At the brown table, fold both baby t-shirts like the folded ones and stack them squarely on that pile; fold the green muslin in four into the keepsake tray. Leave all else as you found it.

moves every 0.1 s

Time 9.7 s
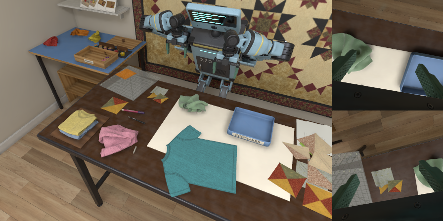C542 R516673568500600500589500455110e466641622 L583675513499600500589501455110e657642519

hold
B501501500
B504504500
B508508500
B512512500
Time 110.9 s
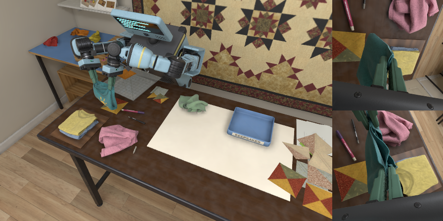C542 R403675495529575441446462425006e359673587 L426676481477593471455463419006e511650495

hold
hold
hold
hold
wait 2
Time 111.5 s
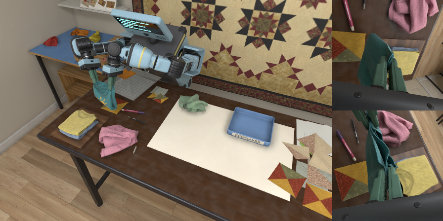C542 R403675495529575441446462425006e359673587 L426676481477593471455463419006e511650495

hold
hold
hold
hold
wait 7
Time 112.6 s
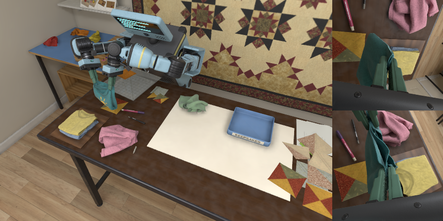C542 R403675495529575441446462425006e359673587 L426676481477593471455463419006e511650495

R494499496498500501500 L494499496498499502500
R488497491496500503500 L488497493496499503500
R483496488495501504500 L484497490495499504500
R481496486494501505500 L481497488494498505500
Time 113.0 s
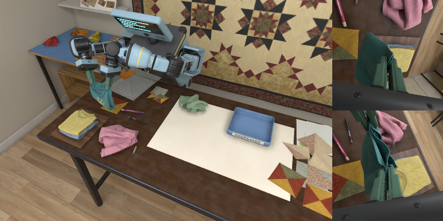C542 R399674492526573437447456427006e359673587 L422675478474590465458457420006e509649496

R479497484494501505500 L480497487493498506500
R478497483493501506500 L478497485492498506500
R477497482492501506500 L476499484492497506500
R475498480491501506500 L475499483491497507500
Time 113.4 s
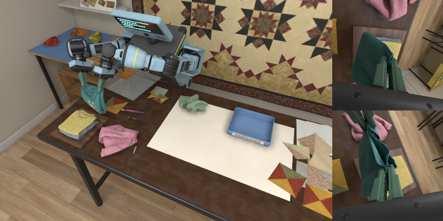C542 R389673484519568429450445433005e359674586 L412673471469583454465445424006e503650498

R474499479490502506500 L475499482490498508500
R474499478490502506500 L475500481490498508500
R475501479490502506500 L475501481490498507500
R475502479490502506500 L475502481490498507500
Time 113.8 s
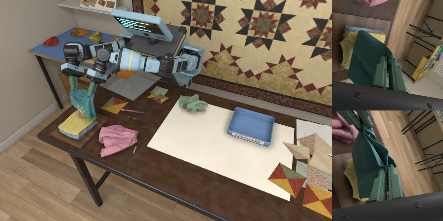C542 R378673474512558420454431444005e360677585 L402673463462572441473431433006e497652501

R475502479490502506500 L476503481490498507500
R477503480491502505500 L478504482491498507500
R480504481492502505500 L479505483491498506500
R482503483492502504500 L481505485491499506500
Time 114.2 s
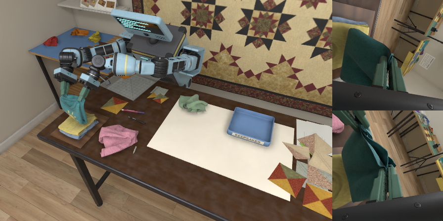C542 R368674465505547412459421455005e361680583 L392675454458559431482420443006e489657505

R483503485492501504500 L483504487493499505500
R486503488494501503500 L487503488494499504500
R493502493496501502500 L493502494
L498501498
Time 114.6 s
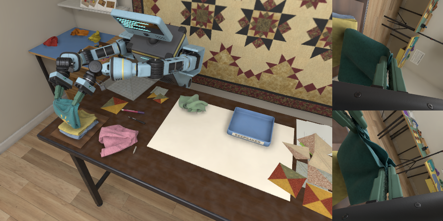C542 R363675460502539408462415463005e362683581 L386676450456551426486415450006e485660508

hold
R500499501
hold
hold
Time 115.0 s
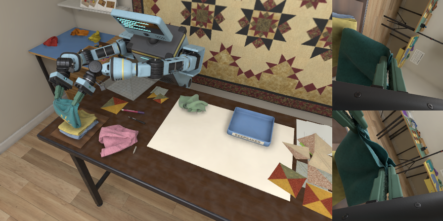C542 R363675460502539408462415463005e362683582 L386676450456550426487414450006e484660508

hold
hold
hold
hold
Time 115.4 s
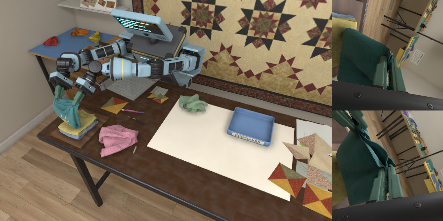C542 R363675460502539408462415463005e362683582 L386676450456550426487414450006e484660508

hold
hold
hold
hold
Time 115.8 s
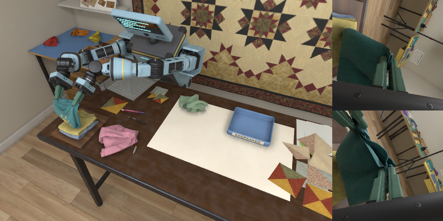C542 R363675460502539408462415463005e362683582 L386676450456550426487414450006e484660508

hold
hold
hold
hold
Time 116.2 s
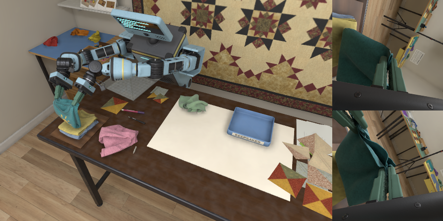C542 R363675460502539408462415463005e362683582 L386676450456550426487414450006e484660508

hold
R498500495498501500500 L499500496498501503500
R497501489497501501500 L498500492497502506500
R496502486496501502500 L497501489498502507500
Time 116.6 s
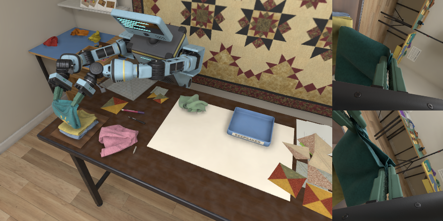C542 R362675457501536407463414466005e363683580 L386676447452546425490412453006e486661506

R496502486495501502500 L496501489498502507500
R495504487495501502500 L497502490497502507500
R496505489495501502500 L497502492497502506500
R498506491496501501500 L498502493498502505500
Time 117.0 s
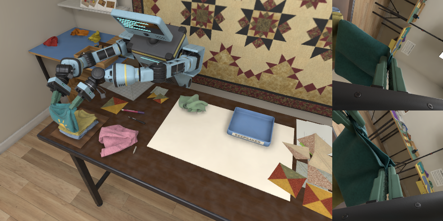C542 R360677451499529404464411473005e365685577 L385677443446538425497410457006e488664504

R498507495497501501500 L499504496498501504500
R499509498497501501500 L500507498498500502500
R500512499 L500510500498500501500
R499514500 L500512500
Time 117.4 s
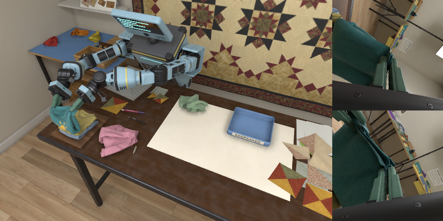C542 R360682450497526404465409476005e365689577 L384681442444534424499409459006e490666502

R499514500 L500513500
R500514502 L501513502
R502513506501500500500 L503514506501499499500
R504512509 L504513509501499498500
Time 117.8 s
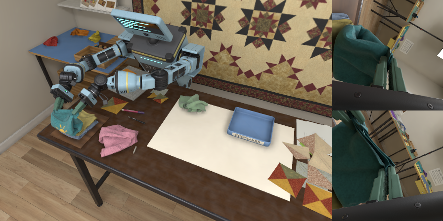C542 R361688452498527404465410476005e364692579 L385687444445536424499409458006e490673500

R505513511502500499500 L504512511501500498500
R505513512503499499500 L505513511502500498500
R505511512503499499500 L506512510502499497500
R504511512 L505512510502499497500
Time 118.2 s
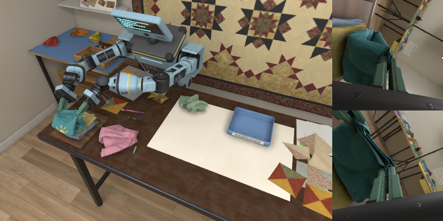C542 R363693457499530405464411472005e362695583 L387693449447540425495410456006e492676498

R504511511502500499500 L504512511501499498500
R504511510502499499500 L504511510501499498500
R505510509502499499500 L505510509501499497500
R504508509502500500500 L504509508501499497500
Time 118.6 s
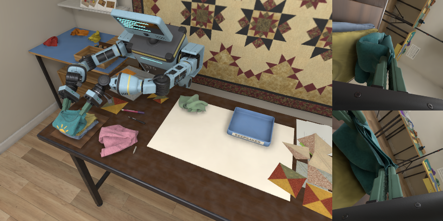C542 R365698462500533406463412469005e360698588 L389697453450543425493411454006e493680498

R504508509502500500500 L504509508501499498500
R504508509502499499500 L504508508501499498500
R503507508 L504508507501499498500
R503505507501500500500e497500506 L503506506501499498500
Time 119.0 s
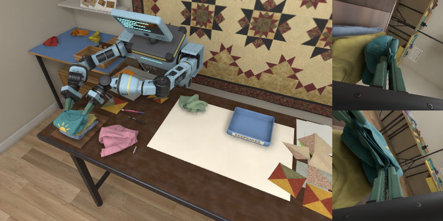C542 R366701466501535406463413467005e358699591 L391701457452546425491412453006e493683497

R503505506501500500500e497498505 L502505506
L501503504500500499500
hold
hold
hold
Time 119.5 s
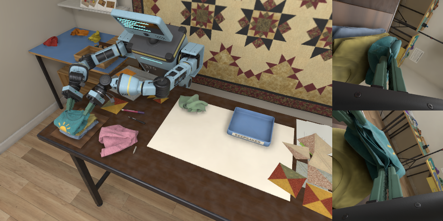C542 R367702467501536407463413466005e358699593 L391702458453546425490413452006e493684498

R503501502501500499500 L503501502501500499500
R505503505502500498500 L505503505501501498500
R506504507502500497500 L507504507502501497500
R506505507502500497500 L507506509503501497500
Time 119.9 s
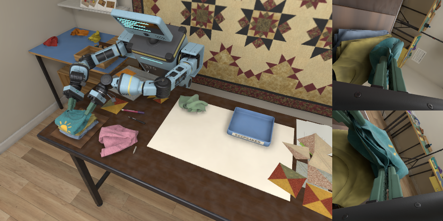C542 R368703469502538407460415465005e357699594 L393703460454549426487414451006e495684497

R506506508503499497500 L507506510503501496500
R507507509504499497500 L508507510503500496500
R506507510504499497500 L507507511504500496500
R506508510504498497500 L506508510505500496500
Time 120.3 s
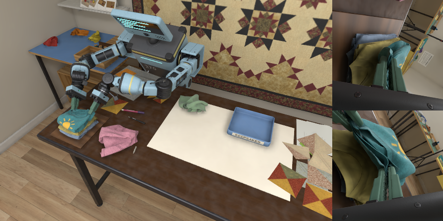C542 R371706473504543410457419460005e356700596 L396706465456555429482417446006e496684496

R505508509504497496500 L505508510504499495500
R504508509504497496500 L505508509504499494500
R503507508503497496500 L504507508504499495500
R503506506503498496500 L503505506503499496500
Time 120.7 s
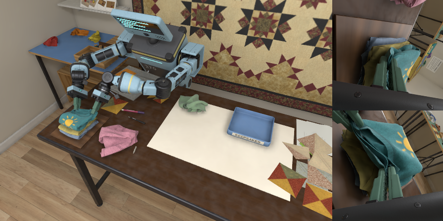C542 R373709477511547412454424453005e355700599 L398710469461563433477423441006e495685496

R502503503 L501504504
hold
hold
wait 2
R498501499 L498501498
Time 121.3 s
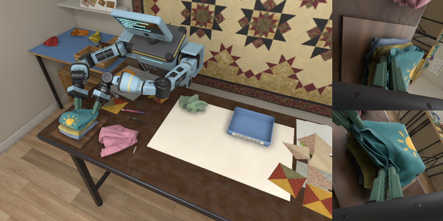C542 R373710478512548413453426452005e355700599 L398711470463564433476424440006e494685497

R497502497 L497502496
R497503497 L496503495
R498503497 L496502495
L498501497
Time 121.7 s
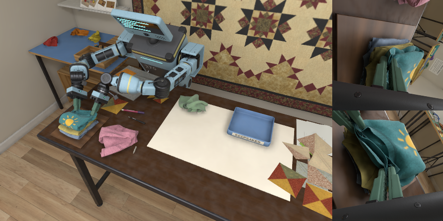C542 R372711476512548413453426452005e355700599 L397711468463564433476424440006e493685498

hold
hold
hold
L500501499
hold
L500501499
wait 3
R499498500500499500513 L500499499500500500512
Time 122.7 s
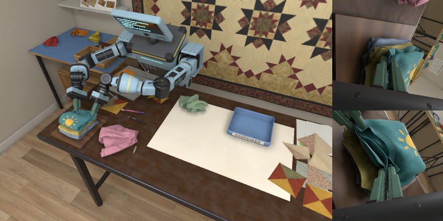C542 R372711476512548413453426452005e355700598 L396712467462564433476424440006e493685498

R499496500500499500517 L500496499500500500516
R500495500 L500496500
R502497501 L501499503
R503498504 L502498506
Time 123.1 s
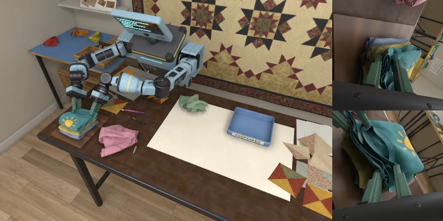C542 R372709476513548413454426452022e355699598 L397710467463564433476424440022e493685498

R504498509 L505497509
R506498513502500499500 L507497512502500499500
R507498514503499498500 L508497513504500498500
R509497515504499498500 L508496515504500498500
